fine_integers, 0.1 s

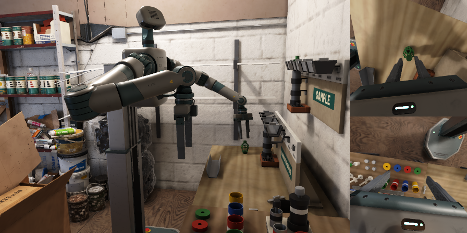R 338 -510 343, 0 0 -100, 0 100 0, 128. L 565 530 120, 9 -20 -98, 91 41 0, 42. Base. Camera 522 -1449 640, -22 96 -18, 98 22 -3
33795,-51002,34254,8,-31398,-13,12800,56472,53035,11986,16068,24745,-1863,4161,0,0,0

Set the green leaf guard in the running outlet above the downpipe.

33824,-50999,34246,7,-31404,-28,12800,56872,52577,9651,16001,24867,-1776,4161,-7,-2,-2
